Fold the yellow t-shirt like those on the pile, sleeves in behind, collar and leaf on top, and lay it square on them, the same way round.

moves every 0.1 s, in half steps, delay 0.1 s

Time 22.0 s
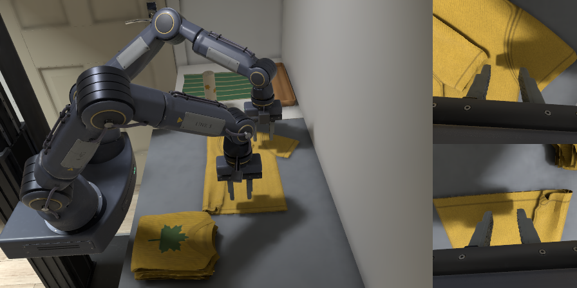C538 R503681423500600500400500499035e444580390 L524681486500600500600500500040e458596520

R531498502498500499494 L527500501500518500488
R535500501 L530500499500520500500
R535502501 L530500499500520500500
R535502501 L528500499501522498500
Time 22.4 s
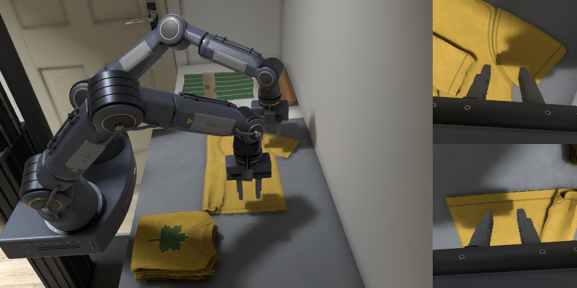C538 R509681423500600499400500499035e448584392 L530682486500600500599500487040e461601519

R534502501 L526502498501522498500
R534502501 L527504501500522500500
R532504500 L527506501500522500500
R531508502 L525508500501522498500
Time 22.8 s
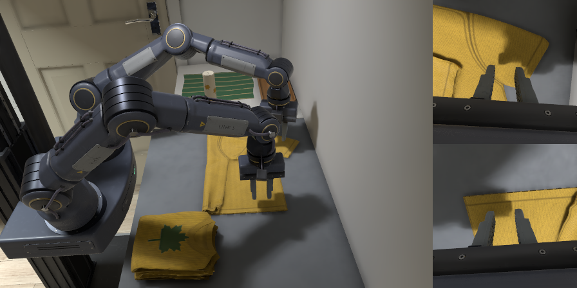C538 R517682423500600499400500499029e453589394 L536682486500600500596500471028e465608515

R529514501 L521512499501522498500
R527518501500498500500 L520518498500520500500
R525520500 L518520497500518500500
R517516499 L513516498500514500500
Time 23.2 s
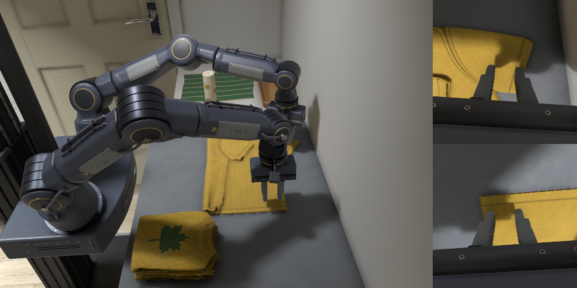C538 R524685423500600499400500499029e458594396 L542686486500600500589500455028e468615511

R511510499 L508510501500510500500
R504504499
hold
L498498499501500498500
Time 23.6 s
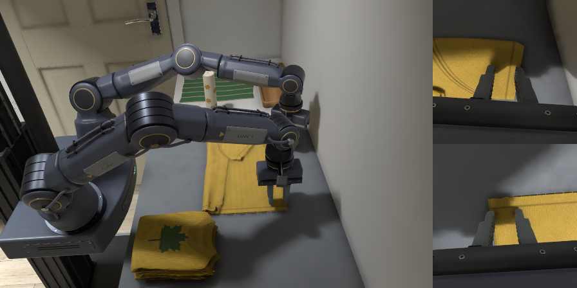C538 R527688423500600499400500498029e460598397 L544688486499600500586501448028e470620509

hold
hold
hold
R498500499
R498506499 L497504501
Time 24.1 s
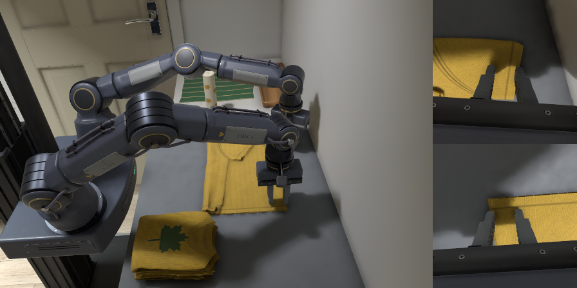C538 R527688423500600499400500499029e460598397 L544688486500600500586500448028e470620509

R497510501 L497510501
R497512501 L496512501
R498510499 L496510501
R498508499 L497508501
